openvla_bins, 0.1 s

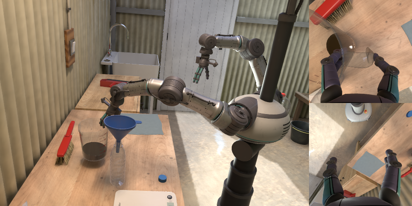R 217 -110 1175, -8 92 38, -68 23 -69, 83, tips 0 -50 96, 8 49 97, -8 49 97. L -202 88 1099, -39 79 48, 57 -21 80, 41, tips 0 26 96, 8 -27 97, -8 -26 97. Camera 676, 8 -92 -38

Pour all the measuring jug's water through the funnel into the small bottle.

128 128 128 128 128 128 255 128 128 128 128 128 128 128 128 128 134 115 128 129 130 127 82 128 128 128 128 128 128 128 128 128
